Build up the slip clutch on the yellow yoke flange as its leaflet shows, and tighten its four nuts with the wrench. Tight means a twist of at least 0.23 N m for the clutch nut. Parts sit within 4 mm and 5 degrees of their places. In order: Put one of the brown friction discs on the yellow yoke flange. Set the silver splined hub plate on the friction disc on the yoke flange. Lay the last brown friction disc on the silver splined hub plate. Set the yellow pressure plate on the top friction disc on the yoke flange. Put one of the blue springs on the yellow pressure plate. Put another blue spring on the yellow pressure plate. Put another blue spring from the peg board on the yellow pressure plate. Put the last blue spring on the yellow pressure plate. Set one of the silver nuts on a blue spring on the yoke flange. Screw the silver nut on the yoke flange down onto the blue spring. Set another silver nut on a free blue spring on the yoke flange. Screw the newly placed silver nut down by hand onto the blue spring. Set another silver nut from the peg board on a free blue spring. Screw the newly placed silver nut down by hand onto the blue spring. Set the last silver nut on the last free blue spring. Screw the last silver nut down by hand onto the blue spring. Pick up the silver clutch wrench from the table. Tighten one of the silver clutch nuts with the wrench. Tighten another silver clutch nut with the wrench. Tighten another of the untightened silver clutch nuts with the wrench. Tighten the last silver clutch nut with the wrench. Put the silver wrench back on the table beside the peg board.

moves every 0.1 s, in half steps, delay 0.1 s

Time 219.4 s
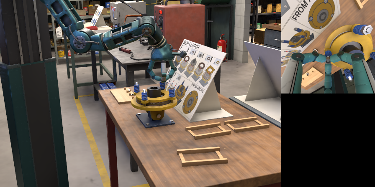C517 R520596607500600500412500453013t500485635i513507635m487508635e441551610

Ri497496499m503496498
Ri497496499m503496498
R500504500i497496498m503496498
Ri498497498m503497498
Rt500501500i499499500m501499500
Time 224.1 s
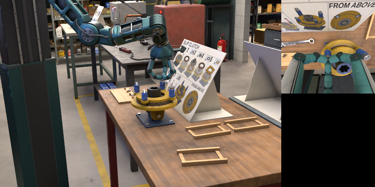C517 R520594607500600499464499407007t500489634i510506635m490506635e451545606

R498516501500614500500t500498502m499501502
R498514501500606500500t500500501i499499500m501499500
R500504500500568500500t500502499i496498498m504498498
R501492502499518498500t500503499i495497497m505497497
R501490502499460498500m504498498
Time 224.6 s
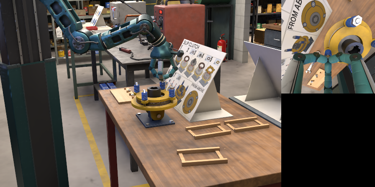C517 R520594607499600500404499471005t500489634i509505634m491505634e441552611

R500494500500414500500t500497503i504502503m497502503
R500496497500398500500
R502498499502432499500t500497502
R502500499502476499500
R500500500
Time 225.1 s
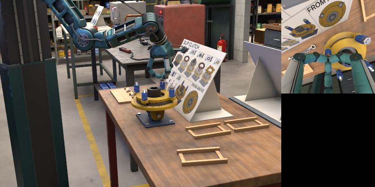C517 R520592607500600500438500422008t500488636i511506636m489506636e446548607

hold
R500500500500490500500
R500500500500460500500
R500500500500432500500
R502500499500422500500
